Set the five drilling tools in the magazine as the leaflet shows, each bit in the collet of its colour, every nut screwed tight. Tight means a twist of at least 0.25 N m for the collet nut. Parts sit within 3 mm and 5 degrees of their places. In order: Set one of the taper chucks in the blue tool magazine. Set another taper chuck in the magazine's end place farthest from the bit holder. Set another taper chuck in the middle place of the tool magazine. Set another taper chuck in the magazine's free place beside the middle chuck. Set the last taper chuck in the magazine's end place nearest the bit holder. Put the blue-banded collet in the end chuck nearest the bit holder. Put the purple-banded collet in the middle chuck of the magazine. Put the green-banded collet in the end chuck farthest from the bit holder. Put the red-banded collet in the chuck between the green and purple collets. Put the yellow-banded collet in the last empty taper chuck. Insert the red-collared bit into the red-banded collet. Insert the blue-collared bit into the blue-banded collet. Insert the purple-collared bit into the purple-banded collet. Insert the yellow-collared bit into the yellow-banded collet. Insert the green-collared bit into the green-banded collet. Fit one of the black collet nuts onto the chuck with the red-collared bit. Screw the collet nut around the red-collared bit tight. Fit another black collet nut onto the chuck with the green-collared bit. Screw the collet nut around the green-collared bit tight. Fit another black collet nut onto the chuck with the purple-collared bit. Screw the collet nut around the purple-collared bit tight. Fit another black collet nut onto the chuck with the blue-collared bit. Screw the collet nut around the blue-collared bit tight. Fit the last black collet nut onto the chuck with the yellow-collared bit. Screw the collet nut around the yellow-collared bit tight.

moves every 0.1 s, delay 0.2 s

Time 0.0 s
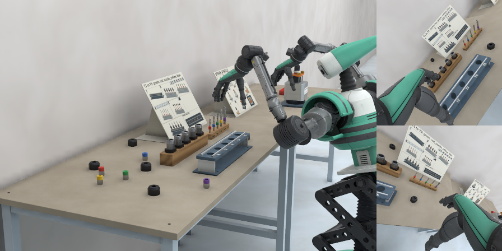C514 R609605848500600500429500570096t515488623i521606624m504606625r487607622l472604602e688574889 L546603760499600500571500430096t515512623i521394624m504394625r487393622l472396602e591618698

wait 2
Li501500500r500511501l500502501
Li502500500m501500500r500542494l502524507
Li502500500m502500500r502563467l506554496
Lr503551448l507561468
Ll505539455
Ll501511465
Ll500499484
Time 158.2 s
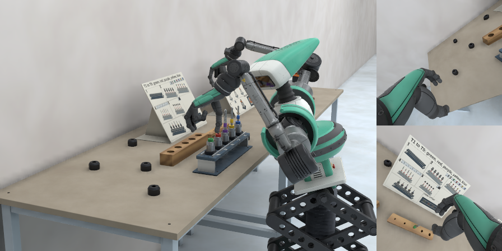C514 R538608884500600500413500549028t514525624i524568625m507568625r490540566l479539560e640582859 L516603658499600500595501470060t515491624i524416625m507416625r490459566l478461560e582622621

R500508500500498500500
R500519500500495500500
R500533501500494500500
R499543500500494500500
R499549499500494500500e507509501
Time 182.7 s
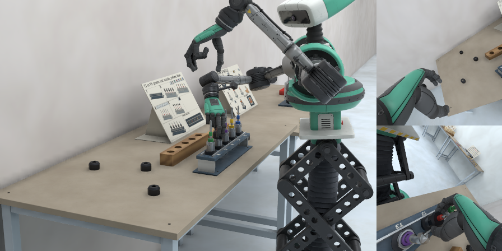C514 R532635763500600500518500402035t515521624i524570625m507571625r490543556l478542550e581595846 L516555658499600500595501469060t515491624i524416625m507416625r490459566l478461560e596560618

Re503493498 L499490501e502487500
L499492500e501490500
R500500501 L500494500e501494500
L500496501500500500500e501496500
Le501498500
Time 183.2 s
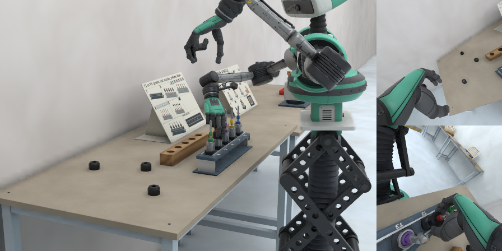C514 R532635763500600500518500402035t515521624i524570625m507571625r490543556l478542550e583590845 L516549658499600500595501469060t515491624i524416625m507416625r490459566l478461560e598552618

hold
hold
R500500501500503500500
R500500502501521500500
R500500502501540500500
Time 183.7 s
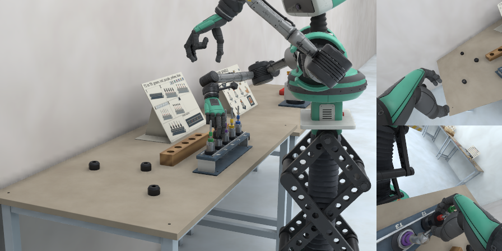C514 R532635763500600500518500402035t515521624i524570625m507571625r490543556l478542550e583589845 L516549658499600500595501469060t515491624i524416625m507416625r490459566l478461560e599550618

R500500502500549500500
R501500502500551500500t504526493 L500499501
R501500502500551500500
R501500501500552501500
R501500501500552501500
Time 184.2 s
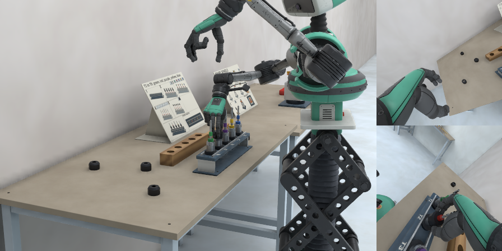C514 R532635763501600501454501411035t514521624i524570625m507571625r490543556l478542550e592590852 L516548658499600500595501469060t515491624i524416625m507416625r490459566l478461560e599550618

R501500501500552500500
R501500501501552500500
R501500501501552500500
R501500501501552500500
R501500501501550500500e483519455
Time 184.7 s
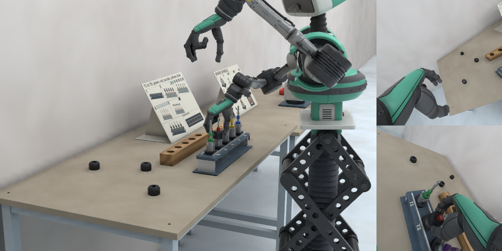C514 R532635763501600499401501486035t516521624i524571625m507571625r490543556l478542550e592600844 L516548658499600500595501469060t515491624i524416625m507416625r490459566l478461560e599550618

R501500500501538500500e484509466
R501500499501525500500e476485486
R501500499500519500500e461456502
R501500501500518500500e460447504
R500500502500518499500e469455497
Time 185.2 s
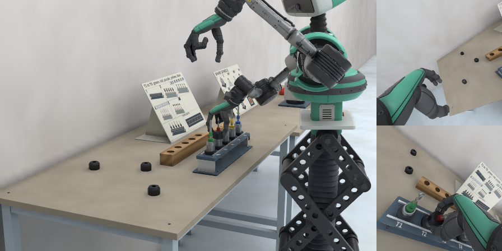C514 R532635763500600499418500557035t516521624i524570625m507571625r490543556l478542550e583605827 L516548658499600500595501469060t515491624i524416625m507416625r490459566l478461560e598550618

R500500501500521499500e474459490
R500500501500532499500e472454479
R500500501500540499500e475457473
R500499501501528500500e486475481
hold
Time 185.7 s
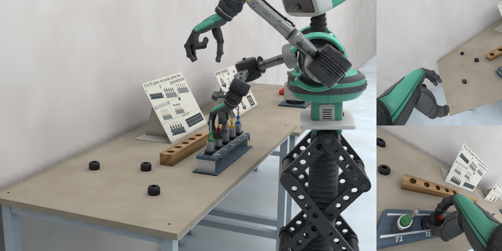C514 R532635763499600499448501585035t516521624i524570625m507571625r490543556l478542550e566580824 L516548658499600500595501469060t515491624i524416625m507416625r490459566l478461560e598551618

hold
hold
R500499501500500500500
Rm500489496
hold
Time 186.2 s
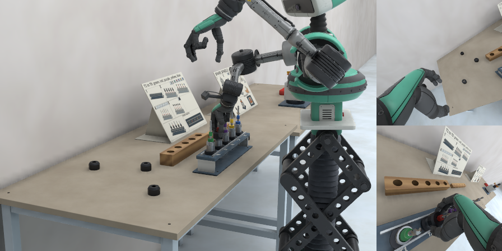C514 R532635763499600500471500596035t516520625i524569625m507570625r490543556l478542550e562573819 L516548658499600500595501469060t515491624i524416625m507416625r490459566l478461560e598551618

hold
Rt501522494i498489497m500491497e499497500
R500500501500497500500t500509499i499496499m500497499e498491500
R500500501500490500500t500499500i500501500m500501500e498485503
R500500500499481499500i500502500
R501500500499467499500t500499500i500502500m500502500
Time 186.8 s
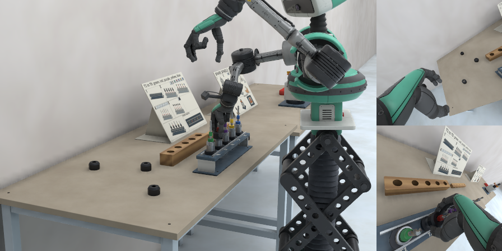C514 R532635764499600500470500595036t516519624i524569625m507570625r490543556l478542550e561571819 L516548658499600500595501469060t515491624i524416625m507416625r490459566l478461560e598551618

R501499500500454500500t499499500i500502500m500503500e508480528
R501499499500447500500t499497500i500505500m500506500r500500501l500500501
R501499498499446500500i500506500m499506500r500498504l500498504
R501498498499446500500r500499503l501497504
R501498499499446500500t499500499r500498506l500499503
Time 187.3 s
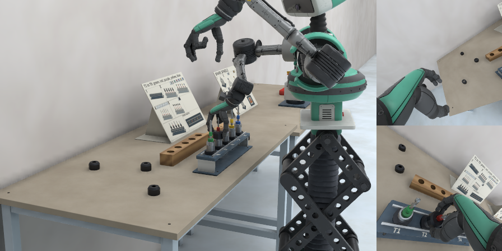C514 R532636764500600500418500558043t516516625i524573625m507574625r490543556l478542551e564562830 L516548658499600500595501469060t515491624i524416625m507416625r490459566l478461560e598551618

R501498499499447500500t499501499r500499504l501498503e526483535
R501498499499447500500t499501500r500500504l501498503
R501498498498448500500r500500502l501499503e518476518
R501498499498450500500r500500502
R500498499498461501500r500500502e501466493
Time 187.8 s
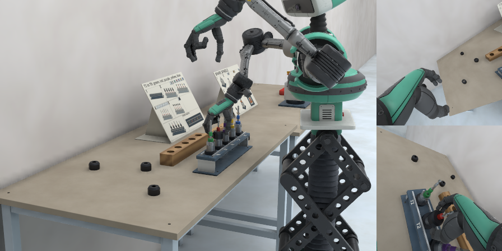C514 R533636764501600501403502474048t515515624i524578625m506578625r490541562l478539556e576553848 L516548658499600500595501469060t515491624i524416625m507416625r490459566l478461560e598551618

R499497499498473501500r500500502l500500501
R499498499499479500500e495476486
R498499500500482500500l500501501e498497497
R499499499500482501500
R500500500499479500500e505539517
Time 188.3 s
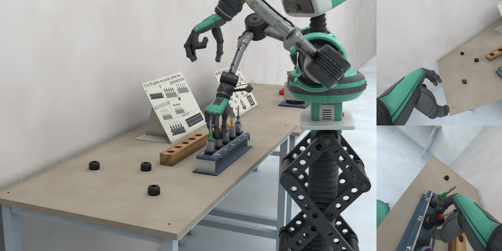C514 R533635763501600501447501415048t515515625i524578625m506578625r490541566l479538559e577537845 L516548658499600500595501469060t515491624i524416625m507416625r490459566l478461560e598551618

R501501500500471500500e505554517
R501501502500465500500e503556509
R500500502500460500500
R500500501500453500500
R500500499500448500500
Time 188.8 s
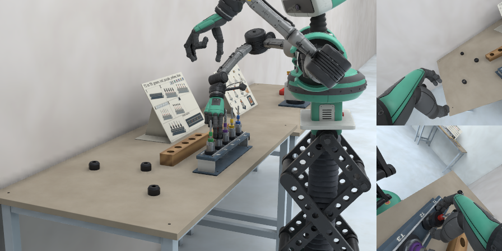C514 R533635763500600501491501400048t515515625i524578625m506578625r490541566l479539559e578557850 L516548658499600500595501469060t515491624i524416625m507416625r490459566l478461560e598551618

R500500499500447499500e474511463
R499500500500447500500
R499500500500447500500e476499457
R500500500501447500500
R499499500502447501500e482494457
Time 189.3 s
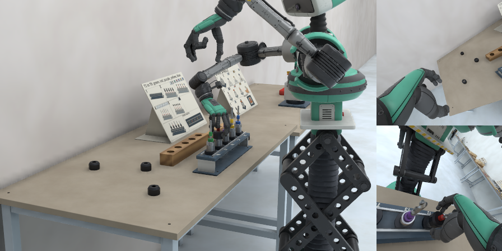C514 R533635764500600499574500433048t515515625i524578625m506578625r490541566l479539559e568567835 L516548658499600500595501469060t515491624i524416625m507416625r490459566l478461560e599550618

R498500500502447501500e486488459
R498500500501447501500
R499499500501447502500e492488471
R499499501501447502500
R499500501502456501500
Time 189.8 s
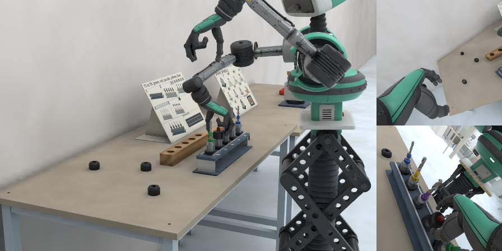C514 R532635764501600499597499524048t515515625i524578625m506578625r490541566l479539559e559564815 L516548658499600500595501469060t515491624i524416625m507416625r490459566l478461560e598551618

R499500500502477501500
hold
hold
hold
hold
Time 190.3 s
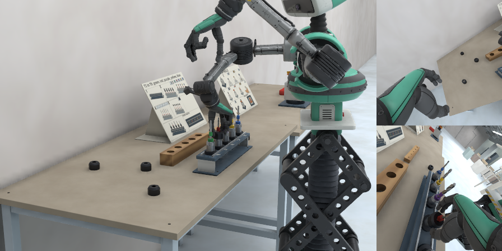C514 R532635764500600500567500574048t515515625i524578625m506578625r490541566l479539559e558560809 L516548658499600500595501469060t515491624i524416625m507416625r490459566l478461560e598551618

R499499500t500505500i500495500m500496500
R499499499
Rt500505500m500496500
Rt500505500i500496501m500496501
R500500500500501500500i500496501m500496501
R500500500500505500500t500499500i500495500m500501500e500498500
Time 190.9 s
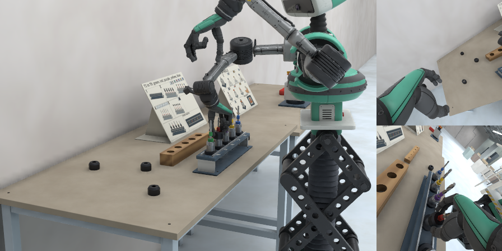C514 R532635763500600500568500574039t515519625i524573625m506574625r490541566l479539559e558560808 L516548658499600500595501469060t515491624i524416625m507416625r490459566l478461560e598551618

R500500500500523500500t501505499i500497499m500497499e501502504
R500501500500542500500t501516497i499493498m500492498r500500498l500500498
R501500500499552500500t502524494i498489497m500488496r500500497e504510521
R501500500499554500500t502518496i498491498m499490497l501500497
R501500500500554500500t502520495i498490498m499489497r500500497e509506533
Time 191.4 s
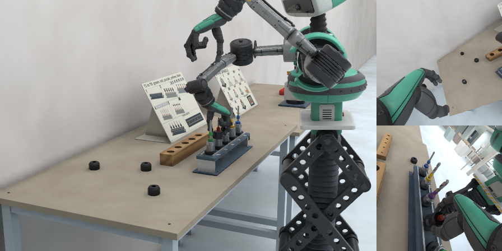C514 R532635763500600501592500539035t515522624i524571626m507573626r490541565l479539558e558562810 L516548658499600500595501469060t515491624i524416625m507416625r490459566l478461560e598551618

R501500500500554500500t502521495r500500497l501501498
R501500500500555500500t501522494i499488497m500488496l500500498e517502543
R500500500499555500500t501524493r500500497l500500498
R500500500499554501500t501525493i499487497m500487496l500500498e524496544
R500500500500554501500r500501497l500501498
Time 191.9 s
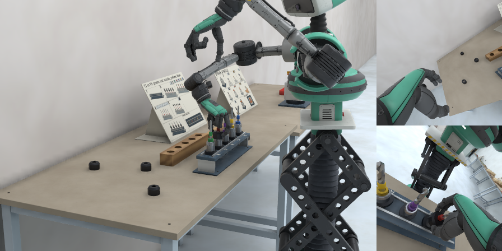C514 R532635763500600501582500442035t516522624i524571625m506573625r490541561l479540555e564565829 L516548658499600500595501469060t515491624i524416625m507416625r490459566l478461560e598551618

R500500500500554500500l500501498e525487535
R499500500499552500500r500501498
R499500500499543501500e514475516
R499500500500534501500r499501498l500501499
R499500500500529500500e501467498
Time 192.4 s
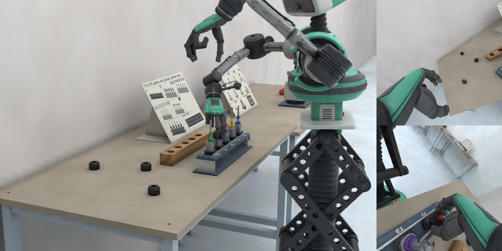C514 R533635763501600501506501400034t515522624i525570625m506573625r490541558l479541552e577560848 L516548658499600500595501469060t515491624i524416625m507416625r490459566l478461560e599550618

R499500500500528500500e499467494
R499500500500526500500e500481497
R500500500500525500500e503503504 Le498501500
R500500500500525500500e506521510
R499500501500526500500
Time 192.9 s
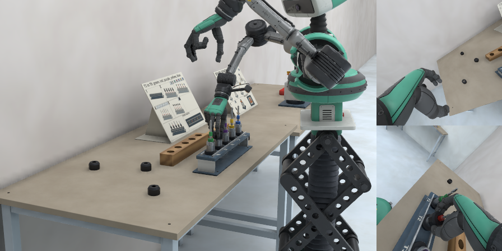C514 R533636763500600500449500414034t515522624i525570625m506573625r490542556l478542551e578545849 L516549658499600500595501469060t515491624i524416625m507416625r490459566l478461560e598551618

R499500501501533500500
R499500500501543500500
R499500500500551500500e485524484
R499500501500554500500t503525493i497488497r500501500
R499500501501555500500e473519465
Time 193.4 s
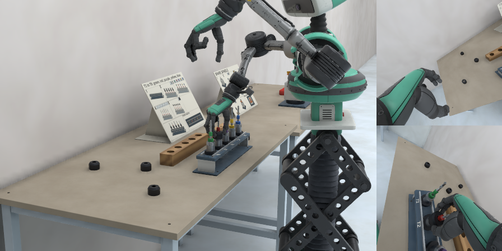C514 R533635763501600500408501461034t514522624i525570626m506573625r490542556l478542551e579557851 L516548658499600500595501469060t515491624i524416625m507416625r490459566l478461560e598551618

R499500501501555500500
R499500501501555500500e477520458
R500500501501554500500e480514457
R500500501501554500500e480497455
R500500501501554500500e484493460
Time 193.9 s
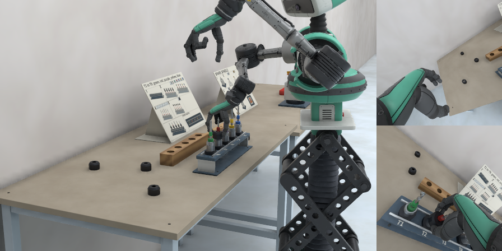C514 R532635763500600498418501558034t515522624i524570626m506572625r490543556l478542551e567569834 L516548658499600500595501469060t515491624i524416625m507416625r490459566l478461560e598551618

R500500501501540499500e490495472
R500500501501519499500
hold
hold
Rt502524493m500488496
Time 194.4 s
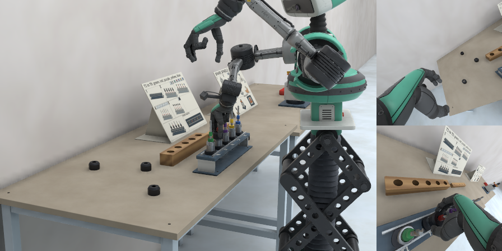C514 R532635763500600500472500596034t515522624i524570626m506572625r490543556l478542551e560568818 L516548658499600500595501469060t515491624i524416625m507416625r490459566l478461560e598551618

Rt501512498i499494499m500494499
R501500501500498500500t499500500i500501500m500500501
R501499501500491500500t500499500m500501500
R501500500500481500500t500499500i500502500m500502500
R500500500499467500500t500499500i500502500m500502499
R500499500499454500500t499497500i500503500m500503500e507477526
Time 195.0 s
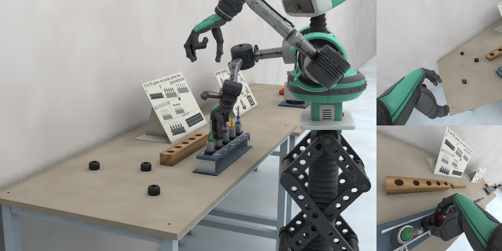C514 R532635763500600500467500594038t516520625i524572626m506573626r490543556l478542551e560567818 L516548658499600500595501469060t515491624i524416625m507416625r490459566l478461560e598551618

R501499500500448500500t499495500i500506500m500504500r500500503l500499501
R501499500500447500500i500504500m500503500r500499504l501498505
R501499501499447500500t500498500r500496505l500499504e521480538
R501499501499447500500r500498505l501498504
R501499500499447500500t500501500r500501504l501498503e526482536
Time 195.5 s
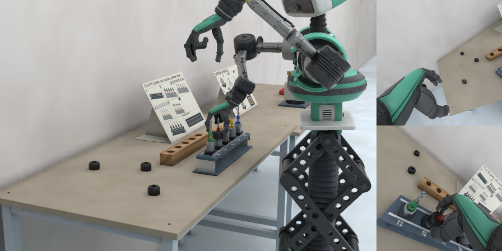C514 R532636763501600500413500550046t515516625i524577626m506577626r490543558l478541552e565558832 L516548658499600500595501469060t515491624i524416625m507416625r490459566l478461560e598551618

R501499500499447500500r500501503l501499503e524481528
R501499500499446500500r500500502e518474517
R501499500498449500500
R499498500498465500500r500499501l500500501
R498498500498482501500e498476488
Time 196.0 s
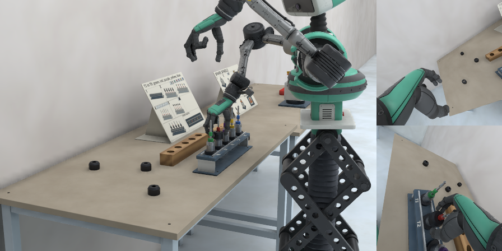C514 R533636763501600502415502447048t515515625i524578626m506578625r490541565l479539558e577546847 L516548658499600500595501469060t515491624i524416625m507416625r490459566l478461560e599550618

R499499500499490500500r500500501
R499499500500492500500
R500498499500492500500
R500500500500492500500e494477475
R498500502500493500500e497487486
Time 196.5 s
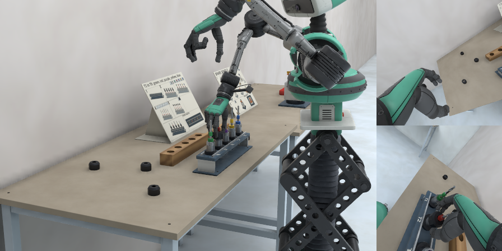C514 R533635763500600500442500418048t515515625i524578626m506578625r490540566l479539559e576533841 L516548658499600500595501469060t515491624i524416625m507416625r490459566l478461560e598551618

R498500501500492500500e500504503
R501500499500491500500e502519517
R502500500500491500500
R501500501500491500500
R501500501500491499500
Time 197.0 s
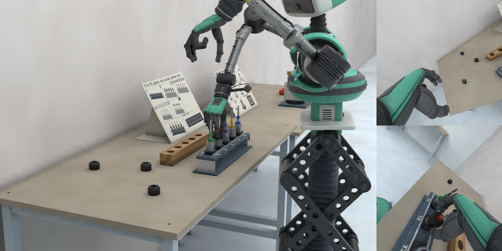C514 R533636763500600500455500410048t515515625i524578626m506578625r490540566l479539559e575531838 L516548658499600500595501469060t515491624i524416625m507416625r490459566l478461560e598551618

R500500500500484500500e507541520
R500501500500472500500e506557519
R500501502500463500500
R500500502500456500500
R499499500500450500500
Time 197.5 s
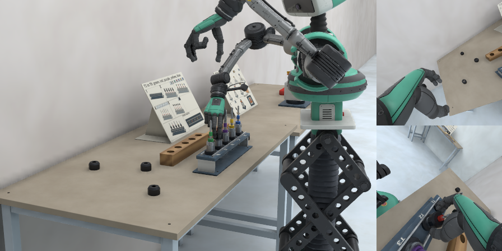C514 R533636763500600501483501401048t515515625i524578626m506578625r490540566l479539559e578552849 L516548658499600500595501469060t515491624i524416625m507416625r490459566l478461560e598551618

R499500500500447500500e475515467
R500500499500447500500
R500500499500447500500e475503457
R499500500501446500500
R499499500501446500500e481497455
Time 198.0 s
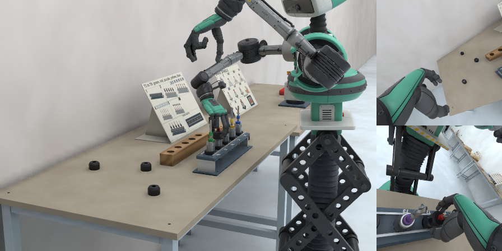C514 R533636764500600500567500426048t515515625i524578626m506578625r490540566l479539559e568564837 L516548658499600500595501469060t515491624i524416625m507416625r490459566l478461560e598551618

R500500500502447501500
R499500500502447501500e488489461
R498499500502447501500
R498499500501446501500e494486472
R499500500501449501500
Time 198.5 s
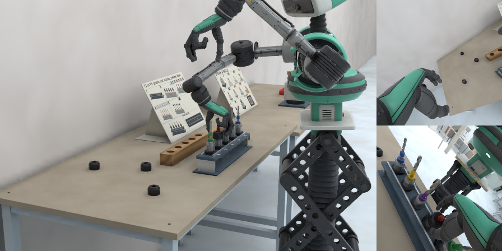C514 R533636763500600499599500514048t515515625i524578626m506578625r490540566l479539559e559563816 L516548658499600500595501469060t515491624i524416625m507416625r490459566l478461560e598551618

R499500500502466502500
hold
R499499501501497501500
hold
hold
